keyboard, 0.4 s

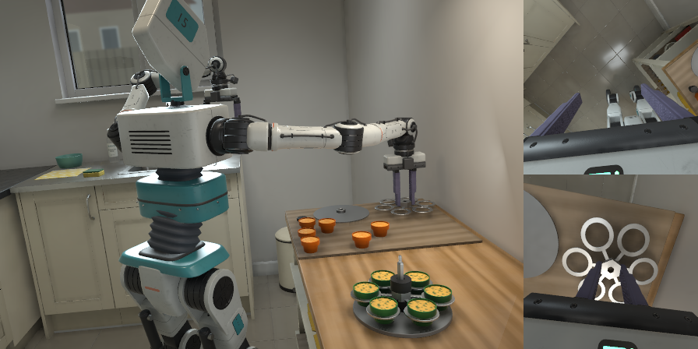R 456 467 1487, 0 100 0, 100 0 5, 38. L -166 207 1770, 0 100 0, 84 0 -54, 128. Base. Camera 1373, -2 22 98, 100 8 0

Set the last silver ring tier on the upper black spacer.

R> a9 r39 s85 q4 x6
